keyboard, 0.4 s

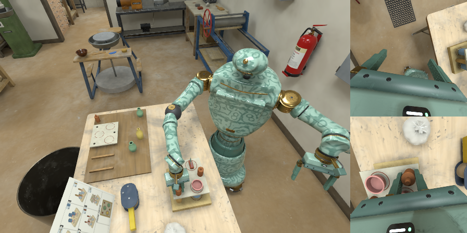R -8 915 374, 6 96 -26, -97 0 -25, 31. L 539 747 336, -14 94 -32, -93 -2 36, 110. Base. Camera 1828, -2 72 70, 100 3 0

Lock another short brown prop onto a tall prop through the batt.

R> a1 l1 z16
